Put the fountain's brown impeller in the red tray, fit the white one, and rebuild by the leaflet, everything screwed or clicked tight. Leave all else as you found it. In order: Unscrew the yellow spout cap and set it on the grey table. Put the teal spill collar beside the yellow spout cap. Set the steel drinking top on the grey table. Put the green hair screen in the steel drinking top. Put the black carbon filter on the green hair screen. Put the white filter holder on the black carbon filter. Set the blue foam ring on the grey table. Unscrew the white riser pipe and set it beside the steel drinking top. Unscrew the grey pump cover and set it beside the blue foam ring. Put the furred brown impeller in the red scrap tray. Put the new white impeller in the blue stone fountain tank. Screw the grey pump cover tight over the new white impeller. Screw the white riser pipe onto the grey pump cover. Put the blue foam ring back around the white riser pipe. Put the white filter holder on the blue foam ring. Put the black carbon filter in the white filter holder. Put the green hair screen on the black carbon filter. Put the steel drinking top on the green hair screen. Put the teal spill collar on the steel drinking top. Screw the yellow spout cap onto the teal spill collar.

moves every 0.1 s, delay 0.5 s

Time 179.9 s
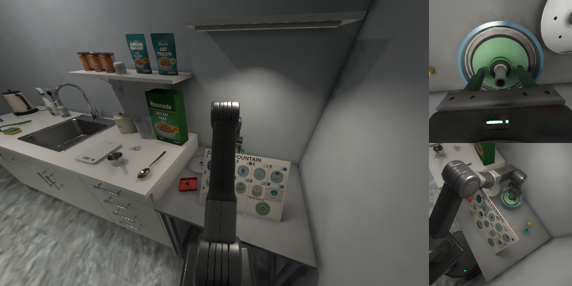C535 R532652446500600500405500531072e510551366

R452513494
R453518494
R454522494
R456525495
R458528495
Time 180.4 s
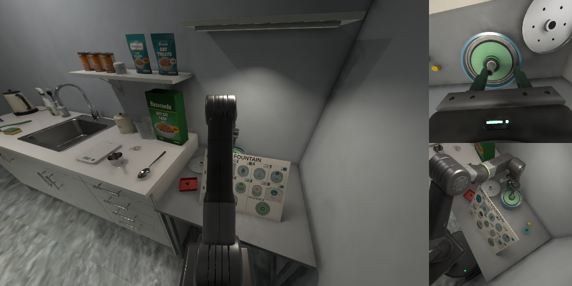C535 R519643445500600500405500532056e502546362

R460530495
R464530495
R470529496
R481522497
R492515498
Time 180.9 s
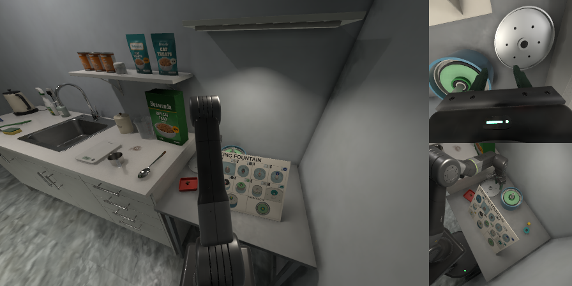C535 R493655442500600500405500532056e489549363

R498507498
hold
hold
hold
hold
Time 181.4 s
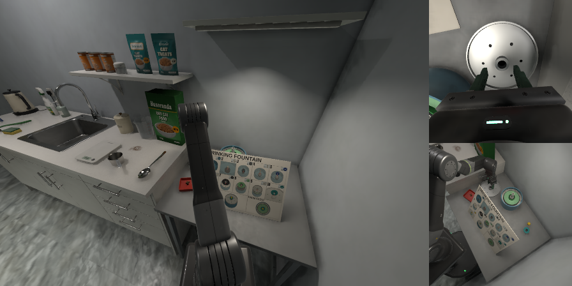C535 R478671440500600500405500532056e481556367

hold
hold
R501499499
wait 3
R501505499
R501511499
R501513499
R500512500
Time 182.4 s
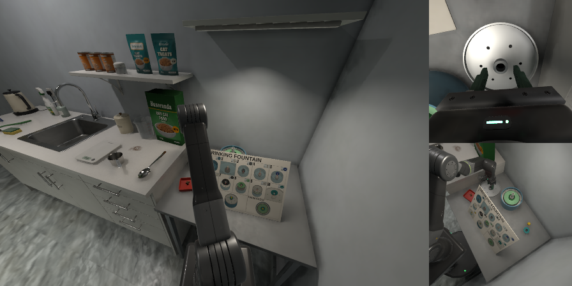C535 R477672440500600500405500531056e481556367

R500509499
R500505499
hold
hold
R501499499500500500460
R501499499500500500460
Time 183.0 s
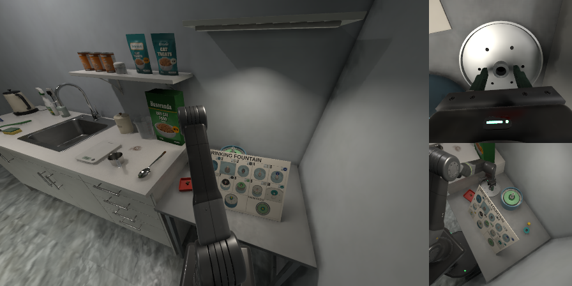C535 R478678440500600500405500532056e480559370

R501500500501500500460
hold
R500499499
R500498499500500500462
hold
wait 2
